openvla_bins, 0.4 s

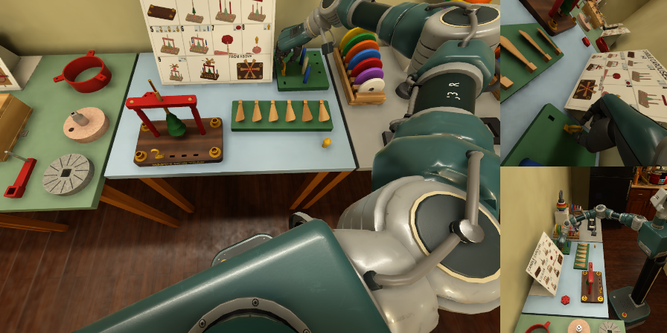R 127 -377 710, 1 16 99, -100 -2 2, 5, tips 15 33 125, 16 61 126, 6 44 74, -10 40 66, -21 39 59. Base. Camera 1379, 0 -41 -91

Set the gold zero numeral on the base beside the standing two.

128 128 128 128 128 128 0 128 133 128 128 124 128 128 128 128 128 128 128 128 128 128 128 128 128
